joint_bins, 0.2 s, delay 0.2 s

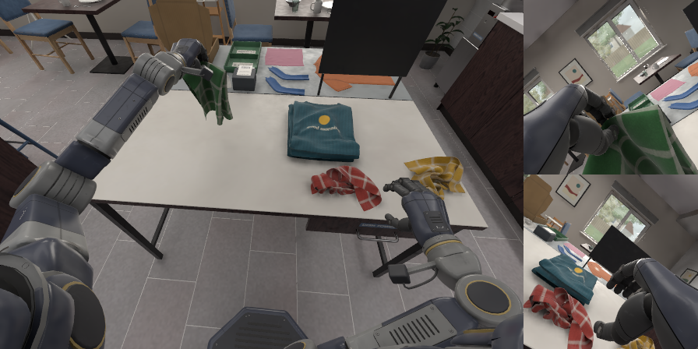R joints 88 -26 -32 135 55 -77 -63, 398 -272 1023, 64 6 -76, 76 8 64, 52, tips 15 13 124, 21 80 125, 4 81 125, -13 81 122, -28 83 110. L joints 38 72 -63 67 33 -33 29, 774 249 1142, 64 -6 -77, -76 6 -64, 0, tips 16 -46 121, 21 -60 125, 4 -59 124, -13 -55 122, -27 -57 109. Torso joints 619. Base. Head 5 52. Camera 108 8 1473, 61 5 -79, 9 -100 0

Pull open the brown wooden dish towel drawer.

128 128 128 128 128 128 128 138 128 128 128 128 128 128 128 128 128 128 128 128 128 128 128 128 128 128 128 128 128 128 0 128 128 128 128 128 128 128 128 128 128 128 128 128 128 128 128 96 88 128 128 128
